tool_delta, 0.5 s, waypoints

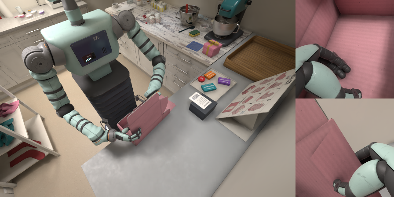R -94 642 299, 77 18 61, 63 -12 -77, 6, tips 13 31 101, 18 48 103, 4 50 103. L -70 754 418, -29 90 31, -7 -35 93, 31, tips 12 -17 105, 17 -62 105, 4 -60 104. Base. Camera 1676, -6 79 60, 100 7 0

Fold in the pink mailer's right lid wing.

R499501496500500500494t500501500i500497500m500498500 L497498508498500500514t501499499i500500500m498472503 B500500500
